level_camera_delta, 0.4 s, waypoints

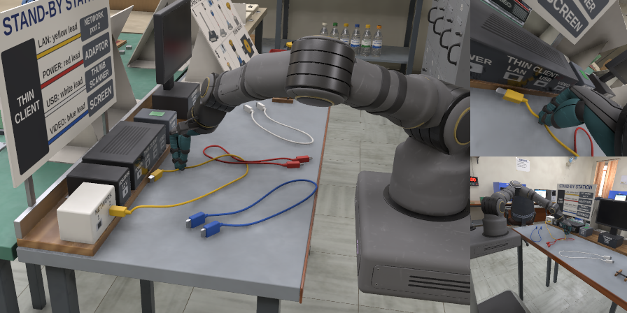R -107 539 1098, -7 100 -5, -60 0 80, 0, tips 13 35 105, 19 42 105, 3 42 105. Base. Camera 552, 1 43 90, 100 -2 0

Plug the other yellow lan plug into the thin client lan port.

R536492498496518508500t501517494i499493497m500496498 B500500500
